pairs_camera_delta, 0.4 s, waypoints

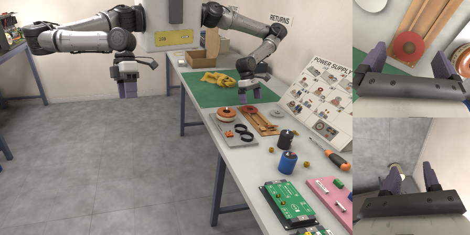R -161 -76 740, 7 99 13, 56 7 -83, 46. L 379 -95 1128, 21 96 20, -83 29 -47, 94. Base. Camera 1429, 0 -85 -52

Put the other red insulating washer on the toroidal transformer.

R: position x=+0 y=+0 z=+0 rotation rx=+0.0 ry=-0.1 rz=+0.0 | L: position x=+9 y=+44 z=+15 rotation rx=+0.0 ry=-0.4 rz=-0.3 | base forward=+0 left=+0 turn_left=+0.0
